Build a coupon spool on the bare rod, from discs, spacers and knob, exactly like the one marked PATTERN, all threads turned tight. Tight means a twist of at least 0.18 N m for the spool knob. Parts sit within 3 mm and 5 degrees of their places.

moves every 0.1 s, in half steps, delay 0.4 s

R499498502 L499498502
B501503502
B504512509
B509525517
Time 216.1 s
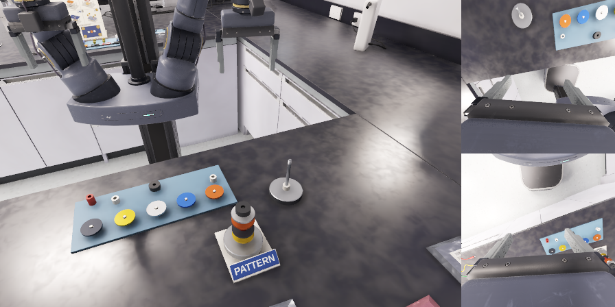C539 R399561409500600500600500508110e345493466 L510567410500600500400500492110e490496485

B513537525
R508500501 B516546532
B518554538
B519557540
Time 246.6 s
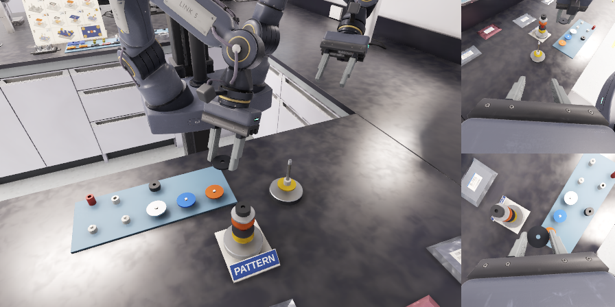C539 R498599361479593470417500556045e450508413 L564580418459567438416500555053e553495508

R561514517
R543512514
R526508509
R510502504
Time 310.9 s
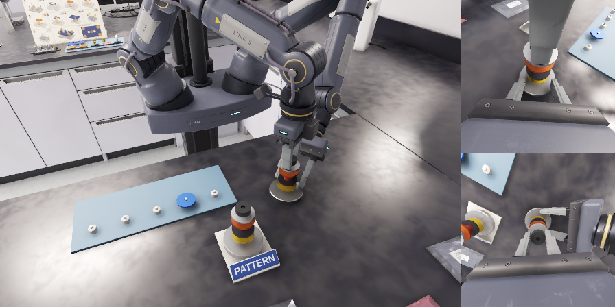C539 R534608371500600500565500576029e473520412 L535627374458565437417500555053e581528456

R496500502500620500500
R496500502500620500500
R496500502500616500500
R496500502500618500500
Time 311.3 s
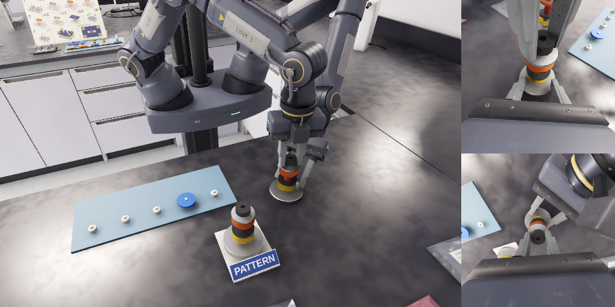C539 R534608371500600500600500499029e477519417 L535627374458565437417500555053e581528456

R496500502500620500500
R496500500500612500510
R496500500500570500508
R496500500500526500500
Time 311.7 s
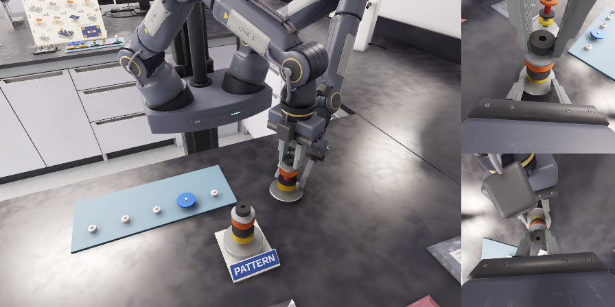C539 R534608371500600500564500423029e482520422 L535627374458565437417500555053e581528456

hold
hold
R500498502
R500498502500492500500
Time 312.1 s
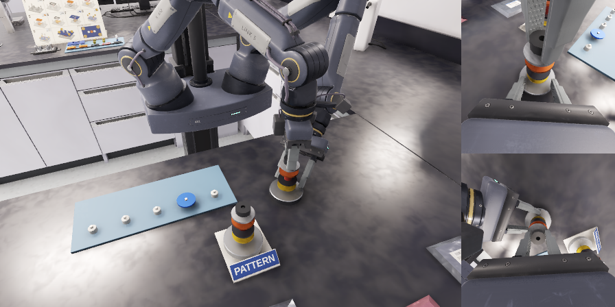C539 R534608371500600500496500400029e486521426 L535627374458565437417500555053e581528456

R500498500500452500500
R498500500500408500500
R498500500500386500500
R498498500500386500500
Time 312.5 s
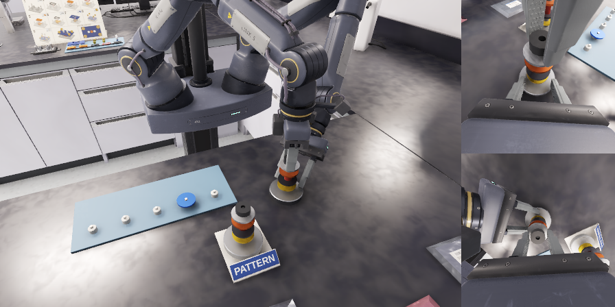C539 R533608371500600500494500400037e486521426 L535627374458565437417500555053e581528456

R498498500500382500500
R498500500500382500500
R498500500500386500500
R498498500502384500500
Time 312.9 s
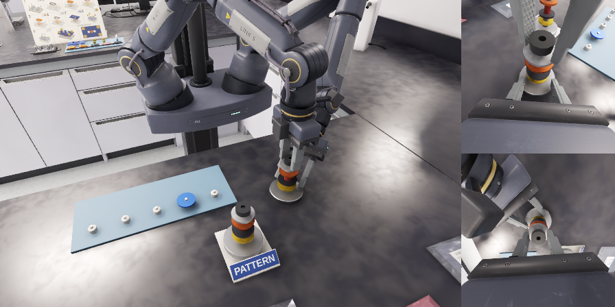C539 R533608371500600500548500412037e483520423 L535627374458565437417500555053e581528456

R498498502502386500500
R498500500500384500500
R498500502500382500500
R498498500500384500500
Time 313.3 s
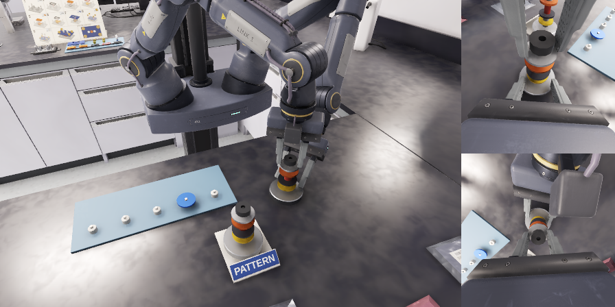C539 R533608371500600499598500482037e478519418 L535627374458565437417500555053e581528456

R498498500500382500500
R500500500500384500500
R500500500500386500500
R498500502500386500500
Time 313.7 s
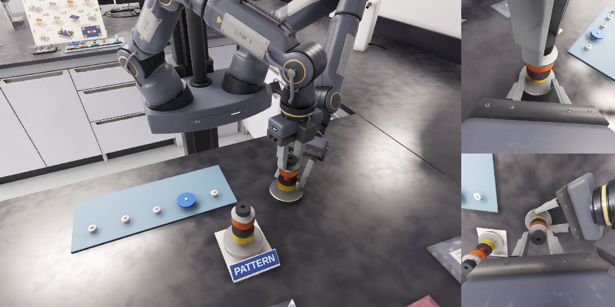C539 R533608371500600500578500563037e474520413 L535627374458565437417500555053e581528456

R498498502500384500500
R498498500500382500500
R498500500500382500500
R498500500500386500500
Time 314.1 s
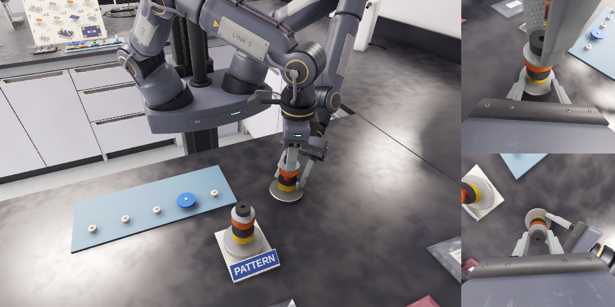C539 R534608371500600500501500600037e470522408 L535627374458565437417500555053e581528456

R498500502502384500500
R500500502500384500500
R498500500500384500500
R498498500500392500481
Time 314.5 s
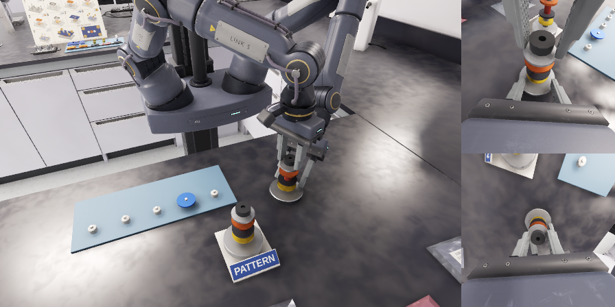C539 R533608371500600500424500565037e466525403 L535627374458565437417500555053e581528456

R498498500500432500500
R498500502500476500500
hold
R498500500500500500500
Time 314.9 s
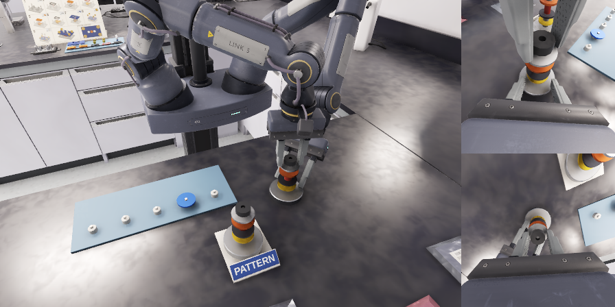C539 R533608371500600500401500484037e464528399 L535627374458565437417500555053e581528456

hold
hold
hold
R498500500500548500500
